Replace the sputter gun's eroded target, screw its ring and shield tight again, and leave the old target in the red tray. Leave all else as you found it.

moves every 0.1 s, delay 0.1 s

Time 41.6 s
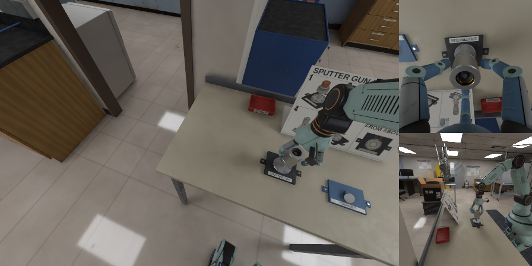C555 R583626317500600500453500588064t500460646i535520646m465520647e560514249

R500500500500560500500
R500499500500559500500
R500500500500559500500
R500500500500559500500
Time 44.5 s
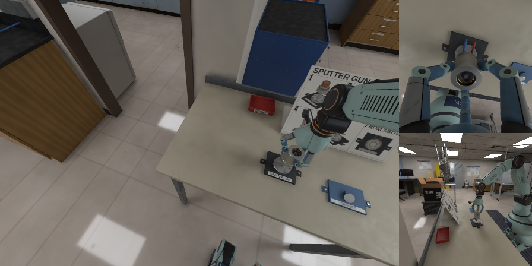C555 R582626317500600500591500460049t500469646i528517646m472516646e560514249

R500499500501441500500i471481484m530484484
R500500501500442500500
R500500501500441500500
R500499501500441500500
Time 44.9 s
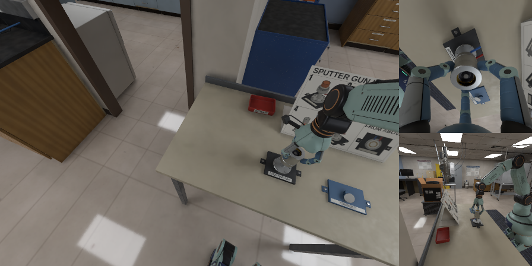C555 R583626317500600500593500536049t500468646i528517646m471516646e560514249

R500499501500440500500
R500499501501441500500
R500499501501442500500
R499499501500442500500
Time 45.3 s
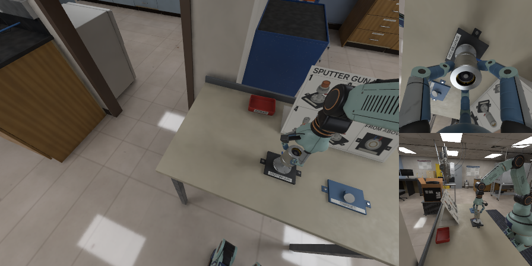C555 R583626317500600500530500595049t500468646i528517646m471516646e560514249

R499500501500441500500
R499500501500441500500
R499499501500441500500m531485484
R499499500500442500500
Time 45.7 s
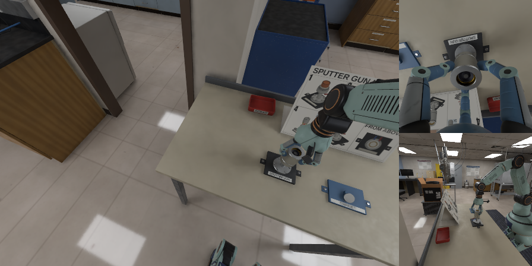C555 R583626317500600500444500583049t500468646i528517646m472516646e560514249

R499499500501442500500
R499499500500442500500
R499499500500443500500
R499499500500441500500
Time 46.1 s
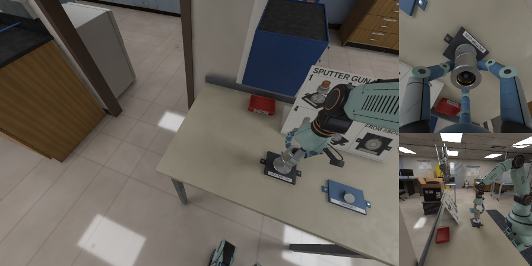C555 R583626317500600500400500510049t500468646i529517646m472516646e560514249

R499499499500446500500
R499500499500466500500
R499500499500488500500
hold
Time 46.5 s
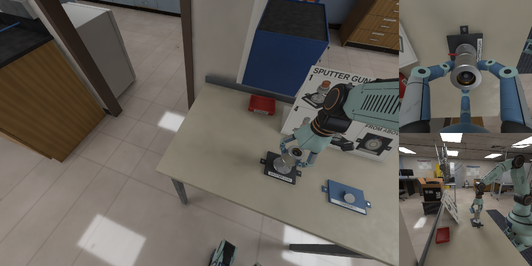C555 R583626317500600500419500441049t500468646i529517646m472516646e560514249

hold
R499499499500501500500t500519493i477485489m524488489
R499499499500502500500t500506498i492495497m509496497
R500500499500503500500t500499500i501501500m499500500
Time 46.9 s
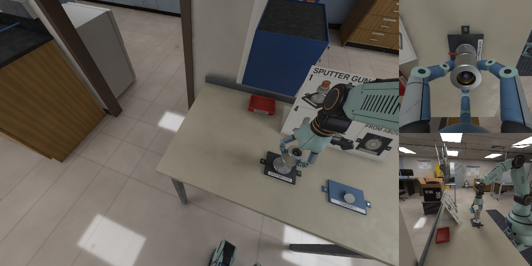C555 R583626317500600500421500439049t500468646i529516646m472516646e560514249

R500500499500504500500t500497500i502502500m497502500
R500500499500509500500t500496500i503503500m496502500
R500500500500517500500t500494500i505503500m494503500
R500500500500534501500t500495500i504502500m496503500
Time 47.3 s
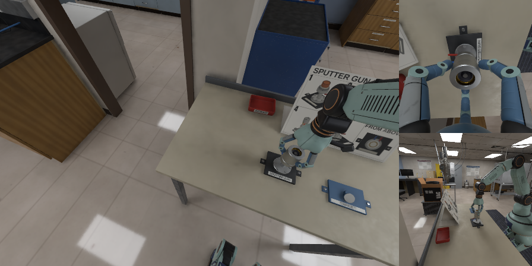C555 R583626317500600500414500448058t500463646i532519646m468518646e560514249

R500500500500550501500t500497500i502501500
R500500500500557500500m499501500
R500500500500558500500
R500500500500558500500
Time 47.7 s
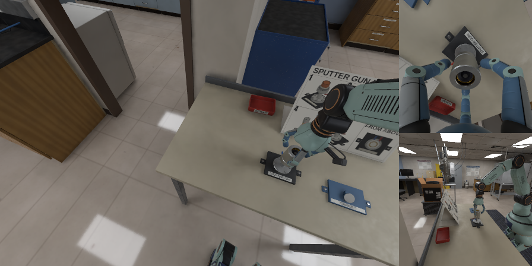C555 R583626317500600500402500520065t500459646i535520646m465521646e560514248

R500500500500559500500
R500500500500558501500
R500500500500558501500
R500500500499559500500
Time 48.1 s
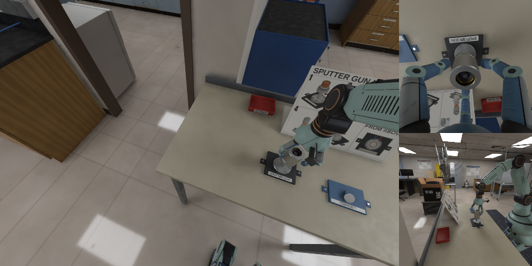C555 R583626317500600500455500589065t500459646i535520646m465521646e560514248

R500500500500558500500
R500500500500558500500
R500500500500558501500
R500500501500558501500
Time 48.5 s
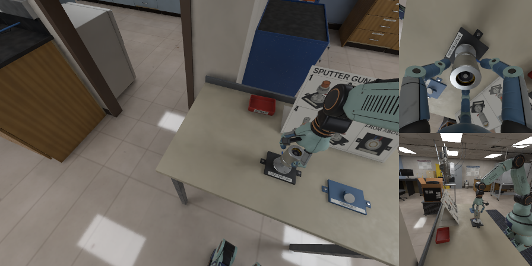C555 R583626317500600500550500586065t500459646i535520646m465521646e560514249

R500500500500559500500
R500500500500559500500
R500500500500557500500
R500500500500559500500
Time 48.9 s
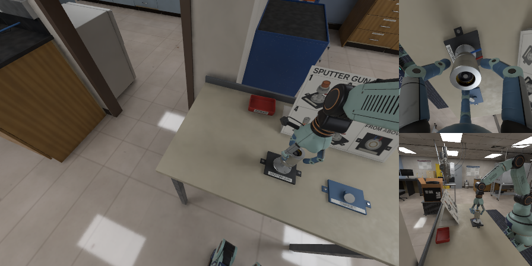C555 R583626317500600500596500526065t500459646i535520646m465521646e560514249

R500500500500559500500
R500500500500558500500
R500500500500558500500
R500500500500559500500
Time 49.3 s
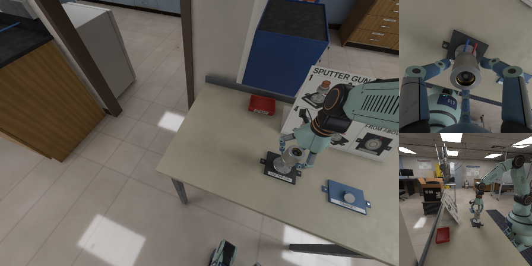C555 R583626317500600500581500441065t500459646i535520646m465521646e560514249

R500500500500555500500
R500500500500534500500
hold
hold
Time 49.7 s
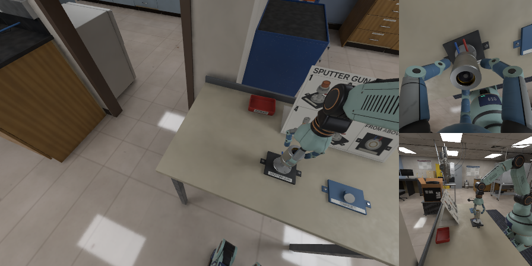C555 R583626317500600500530500405065t500459646i535520646m465521646e560514249

hold
Rt500510500i496498500m504497500
R500500500500499500500
R500500500500498500500t500504500i496498500m504498500
R500500500500496500500t500499500i496498500m504498500
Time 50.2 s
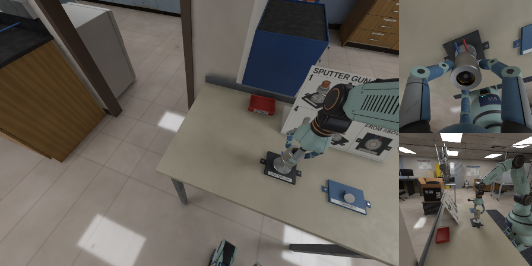C555 R583626317500600500531500405055t500466647i532518646m468518646e560514249

R500500499500491500500i496498500m504498500
R500500499500483500500i500499500m501499500
R500500500500466500500t500514496i484490494m516491494
R500500501500450500500t500528489i468481483m531482483
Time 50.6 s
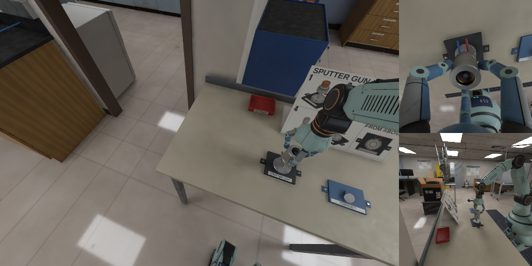C555 R583626317500600500550500413053t500465647i530518647m470517646e560514249

R500500500500443500500t500537482i459476472m541477472
R500499500500441500500t500534482
R500499500500441500500t500533484i462476475m539479475
R500499500500442500500t500531485i464476477m538480477
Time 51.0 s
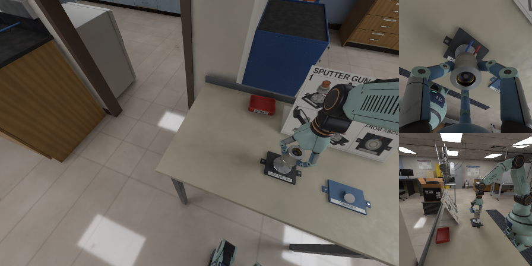C555 R583626317500600500598500481048t500469646i527518646m471515646e560514249

R500499500501441500500t500530486
R500499500501442500500i465476477m537481477
R500499501500441500500m537481478
R500499501500441500500i465477478
